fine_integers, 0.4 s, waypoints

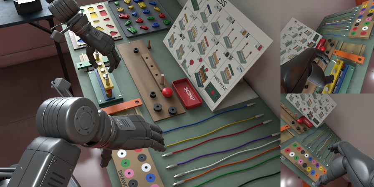R 438 -256 245, 0 0 -100, 97 25 0, 96, tips 15 -12 123, 21 106 124, 4 106 125, -13 107 122, -28 104 102. L 448 141 136, 1 0 -100, -85 53 -1, 39, tips 15 -20 124, 24 -74 125, 6 -74 125, -10 -40 66, -22 -40 59. Camera 377 -574 784, 18 64 -74, 96 -28 -1
43821,-25599,24548,19272,24802,-48,9600,1496,-1202,12307,2111,10563,12424,395,10632,12533,-1255,10667,12163,-2815,10435,10223,44823,14066,13595,-15184,27429,-48,3914,1467,-1961,12396,2359,-7367,12512,599,-7384,12513,-1003,-4024,6602,-2190,-3962,5887

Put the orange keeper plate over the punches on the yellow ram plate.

43848,-25588,24596,19262,24794,-44,9600,1492,-1200,12307,2113,10562,12425,393,10631,12533,-1256,10665,12164,-2816,10434,10224,45914,11488,17460,-11309,29252,-25,3887,1478,-1972,12398,2360,-7344,12510,595,-7446,12509,-1005,-4017,6625,-2091,-3862,5983
